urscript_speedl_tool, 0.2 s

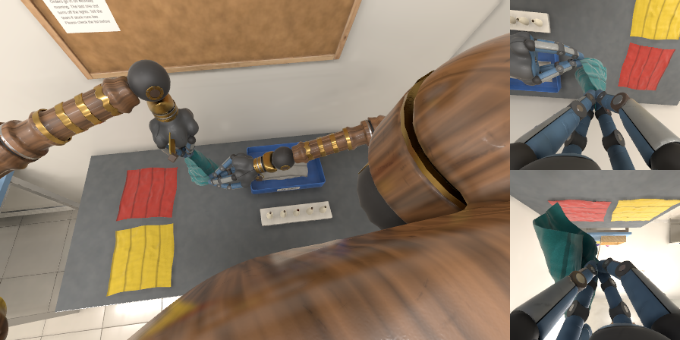R -157 790 344, -91 41 -9, -22 -65 -73, 1, tips 0 -7 182, 13 4 180, 4 14 183, -9 2 183. L -222 622 370, 0 100 0, -56 0 -83, 2, tips 0 10 182, 9 0 183, 2 -11 184, -10 2 184. Base. Head -28 64. Camera 1861, 0 90 43, 100 0 0

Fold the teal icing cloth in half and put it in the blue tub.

speedl(in_tool([-0.008, -0.009, -0.051, 0.19, 0.17, -0.01]), a=5) # right
rq_move(255) # right
set_thumb([0.000, 0.000, 0.000]) # right
set_index([0.000, 0.000, 0.000]) # right
set_middle([0.000, 0.000, 0.000]) # right
set_ring([0.000, 0.000, 0.000]) # right
speedl(in_tool([-0.006, 0.000, 0.008, 0.00, 0.01, 0.56]), a=5) # left
rq_move(255) # left
set_thumb([0.000, 0.000, 0.000]) # left
set_index([0.000, 0.000, 0.000]) # left
set_middle([0.000, 0.000, 0.000]) # left
set_ring([0.000, 0.000, 0.000]) # left
set_base([0.000, 0.000, 0.00])
set_head([0.00, 0.00])
